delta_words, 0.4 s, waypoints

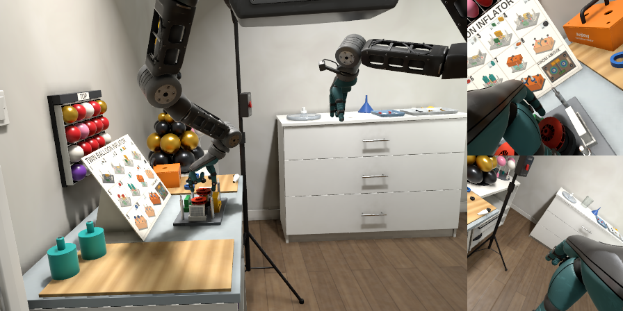R 327 152 1187, 0 100 0, 7 0 100, 96, tips 15 -12 123, 21 106 124, 4 106 125, -13 107 122. L -135 399 1277, -1 100 2, 100 1 -3, 41, tips 14 -7 124, 14 -83 126, 6 -44 67, -10 -41 59. Base. Camera 476, -1 22 98, 100 6 0

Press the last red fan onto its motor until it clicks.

R right 0 L up 3 close 1t501498500i500498500m500500507r500501506 B500500500
